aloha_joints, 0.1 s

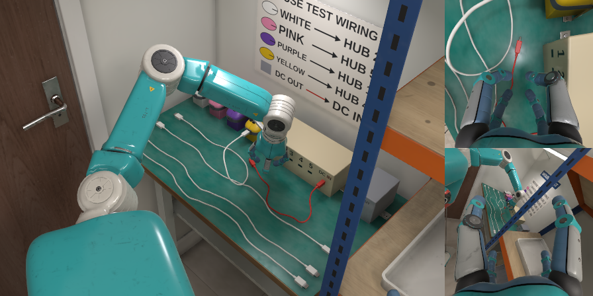R joints 41 64 16 128 125 -62 87, 338 -195 379, 20 97 -15, 97 -21 -9, 126, tips 0 -73 123, 72 0 123, 0 72 123, -72 0 123. L joints 109 77 -115 98 -84 75 96, 489 440 69, 3 26 -96, 51 82 24, 35, tips 0 24 123, 24 0 123, 0 -24 123, -25 0 123. Torso joints 331. Base. Camera 31 -413 1011, 26 68 -68, 93 -37 0
[1.900, 1.342, -2.006, 1.707, -1.461, 1.301, 1.677, 0.27, 0.000, 0.024, 0.123, 0.024, 0.000, 0.123, 0.000, -0.024, 0.123, -0.025, 0.000, 0.123, 0.723, 1.124, 0.280, 2.229, 2.190, -1.077, 1.510, 1.00, 0.000, -0.073, 0.123, 0.072, 0.000, 0.123, 0.000, 0.072, 0.123, -0.072, 0.000, 0.123, 0.331, 0.000, 0.000, 0.000]

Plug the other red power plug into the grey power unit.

[1.851, 1.308, -2.027, 1.629, -1.453, 1.334, 1.597, 0.28, 0.000, 0.024, 0.123, 0.024, 0.000, 0.123, 0.000, -0.025, 0.123, -0.025, 0.000, 0.123, 0.724, 1.124, 0.280, 2.230, 2.191, -1.077, 1.511, 1.00, 0.000, -0.073, 0.123, 0.072, 0.000, 0.123, 0.000, 0.072, 0.123, -0.072, 0.000, 0.123, 0.331, 0.000, 0.000, 0.000]
